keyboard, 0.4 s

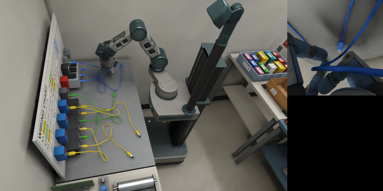R -157 1031 1108, 13 91 40, -48 -29 83, 43, tips 0 -31 128, -24 0 98, 0 31 157, -31 0 157. Base. Camera 1916, 7 77 63, 100 -10 0

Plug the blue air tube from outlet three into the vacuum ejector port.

> a6 f21 w13 i1 e4 x1
